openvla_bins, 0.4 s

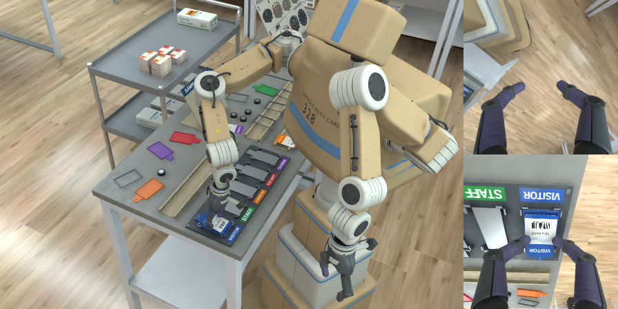R -51 206 1520, -11 70 71, -49 58 -65, 36, tips 0 -25 146, 0 27 146. L 240 307 1130, 0 75 66, 33 63 -71, 53, tips 0 35 146, 0 -35 147. Base. Camera 1204, 0 -75 -66

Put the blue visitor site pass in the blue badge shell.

131 132 129 128 128 128 42 128 128 128 128 128 128 128 128 128 128 128 128 108 128 128 128 128 128 128 128 128 128
